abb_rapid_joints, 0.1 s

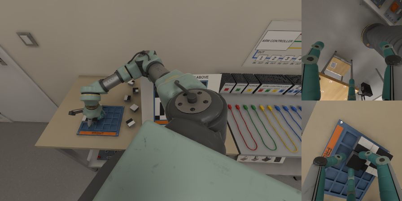R joints 68 48 -94 101 -140 70 -75, 530 -244 48, 29 10 -95, 44 -90 4, 39, tips 0 -25 145, 27 13 146, -26 13 146. L joints -8 127 15 117 -82 93 -87, 354 384 407, 0 0 -100, 0 -100 0, 142, tips 0 82 147, 71 -41 147, -71 -41 147. Torso joints 489. Base. Head -62 50. Camera 62 -67 670, 30 -56 -77, -88 -48 0
T_ROB_R: MoveAbsJ [68.1,48.1,-93.8,100.6,-140.4,70.1,-74.8], vmax, fine, tool0;
T_ROB_R: g_MoveTo 39.2;
T_ROB_R: Set_thumb [0.0,-24.8,145.3];
T_ROB_R: Set_index [26.5,12.8,146.4];
T_ROB_R: Set_middle [-25.6,12.7,146.2];
T_ROB_L: MoveAbsJ [-7.7,127.3,14.8,116.8,-82.3,93.1,-87.3], vmax, fine, tool0;
T_ROB_L: g_MoveTo 142.1;
T_ROB_L: Set_thumb [0.0,82.0,146.6];
T_ROB_L: Set_index [71.1,-41.1,146.5];
T_ROB_L: Set_middle [-71.1,-41.0,146.5];
Set_torso [489.3];
Set_base [0.0,0.0,0.0];
Set_head [-61.5,50.1];

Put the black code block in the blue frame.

T_ROB_R: MoveAbsJ [67.9,48.1,-93.8,100.6,-140.6,69.9,-74.6], vmax, fine, tool0;
T_ROB_R: g_MoveTo 24.3;
T_ROB_R: Set_thumb [0.0,-25.7,145.2];
T_ROB_R: Set_index [21.5,12.2,145.2];
T_ROB_R: Set_middle [-20.5,12.2,144.9];
Set_base [0.1,0.0,0.0];
